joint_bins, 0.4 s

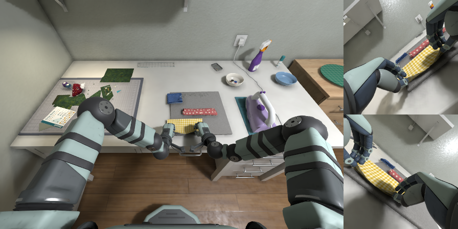R joints 86 32 31 105 -39 56 -70, 538 -130 157, 44 22 -87, 89 0 45, 6, tips 13 30 103, 17 49 105, 3 49 105, -10 49 102. L joints 93 1 37 98 18 67 -8, 532 -9 156, 42 -24 -87, -90 -1 -43, 3, tips 13 -31 102, 17 -47 103, 3 -47 105, -11 -48 102. Torso joints 811. Base. Head 0 52. Camera 131 -1 817, 61 0 -79, 0 -100 0

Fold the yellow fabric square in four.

142 145 157 139 211 115 172 97 128 120 128 128 136 128 128 137 128 128 136 128 134 143 151 132 153 98 127 91 128 137 130 128 119 130 128 119 129 128 119 128 128 128 128 128 128 128
